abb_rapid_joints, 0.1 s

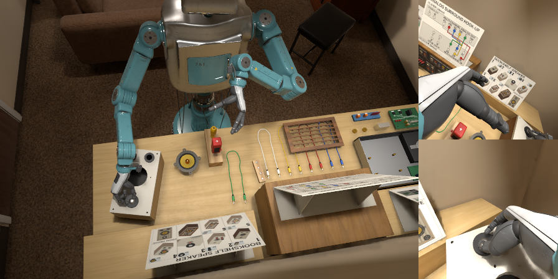R joints 38 34 -16 76 14 -58 82, 651 -421 1002, 53 31 -79, 50 -87 0, 10, tips 16 29 124, 16 64 125, 6 44 74. L joints 76 20 -56 130 30 -104 147, 464 -7 1281, 47 -78 -42, -77 -59 24, 96, tips 15 12 123, 21 -106 124, 4 -106 125. Torso joints 402. Base. Camera 922 -166 2238, -37 9 -92, 15 99 4
T_ROB_R: MoveAbsJ [37.7,33.7,-15.8,75.5,14.5,-57.6,82.3], vmax, fine, tool0;
T_ROB_R: g_MoveTo 10.0;
T_ROB_R: Set_thumb [15.6,28.9,123.7];
T_ROB_R: Set_index [15.7,64.3,124.6];
T_ROB_R: Set_middle [6.3,43.6,73.8];
T_ROB_L: MoveAbsJ [76.0,19.8,-56.4,130.0,29.9,-103.7,147.1], vmax, fine, tool0;
T_ROB_L: g_MoveTo 96.0;
T_ROB_L: Set_thumb [15.1,11.9,123.1];
T_ROB_L: Set_index [21.2,-105.6,124.2];
T_ROB_L: Set_middle [4.1,-106.2,125.3];
Set_torso [401.7];
Set_base [0.0,0.0,0.0];

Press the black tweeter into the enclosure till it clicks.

T_ROB_R: MoveAbsJ [37.4,33.4,-15.8,74.8,14.1,-56.6,82.4], vmax, fine, tool0;
T_ROB_R: g_MoveTo 16.1;
T_ROB_R: Set_thumb [15.6,25.9,124.4];
T_ROB_R: Set_index [15.2,69.0,125.7];
T_ROB_R: Set_middle [6.2,43.5,74.0];
Set_base [0.0,0.1,0.0];
